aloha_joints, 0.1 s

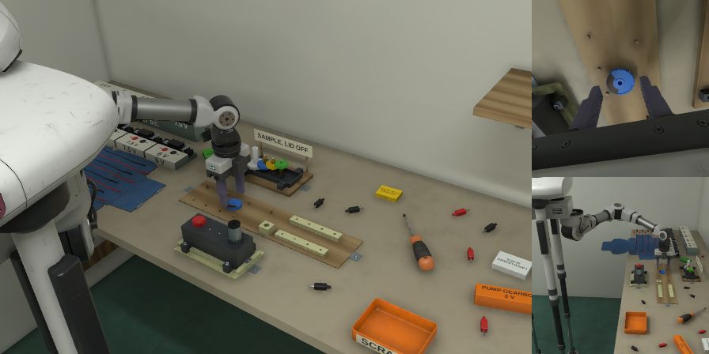R joints -49 98 105 94 82 74 55, 776 36 47, -1 -1 -100, 99 -14 -1, 52. Torso joints 644. Camera -229 -677 892, 72 44 -55, 49 -87 -6
[-0.860, 1.706, 1.837, 1.640, 1.432, 1.298, 0.968, 0.47, 0.644]

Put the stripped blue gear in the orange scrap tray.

[-0.858, 1.695, 1.851, 1.640, 1.446, 1.284, 0.964, 0.47, 0.644]
